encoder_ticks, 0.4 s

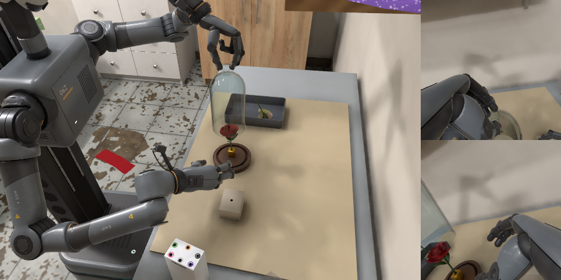R joints 5 38 -3 108 -109 46 -146, 561 -124 146, 15 84 -53, 99 -14 6, 60, tips 17 8 123, 27 85 124, 6 85 124, -13 41 66. L joints 71 44 -22 96 -122 95 -113, 585 25 388, 9 -45 -89, -98 -18 -1, 16, tips 17 -28 124, 25 -60 125, 6 -60 125, -13 -38 59. Torso joints 542. Base. Camera 711 -753 869, -17 70 -69, 98 17 -8
2104,2477,2015,3279,807,2571,391,60,17,8,123,27,85,124,6,85,124,-13,41,66,2856,2545,1796,3140,662,3129,761,16,17,-28,124,25,-60,125,6,-60,125,-13,-38,59,542,0,0,2048

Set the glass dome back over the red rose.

2104,2477,2015,3280,807,2570,391,60,17,8,123,27,85,124,6,85,125,-13,41,66,2762,2551,1777,3204,623,3076,774,1,20,-53,114,24,-48,120,6,-48,119,-13,-38,59,543,0,0,2048
